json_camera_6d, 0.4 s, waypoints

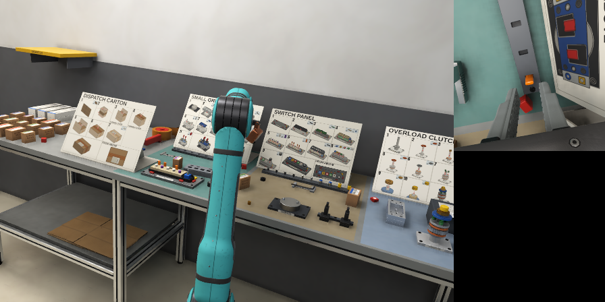R 49 -2 1677, -8 95 31, 41 -25 88, 26. Base. Camera 601, 9 -94 -32
{"arm": {"position": [0.049, -0.002, 1.677], "rotation": [-0.908, -0.202, 0.366, 0.410, -0.253, 0.876], "gripper": 0.026}, "base": [0.000, 0.000, 0.000]}

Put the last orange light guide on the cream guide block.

{"arm": {"position": [0.046, 0.035, 1.689], "rotation": [-0.909, -0.209, 0.360, 0.406, -0.257, 0.877], "gripper": 0.026}, "base": [0.000, 0.000, 0.000]}
